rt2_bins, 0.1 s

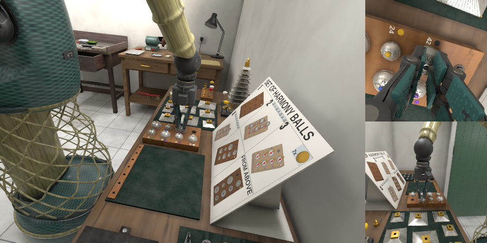R 673 -96 64, 0 0 -100, 100 -5 0, 13. Camera 705 -696 429, -4 86 -52, 99 10 8

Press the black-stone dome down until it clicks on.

0 128 128 128 128 128 128 226
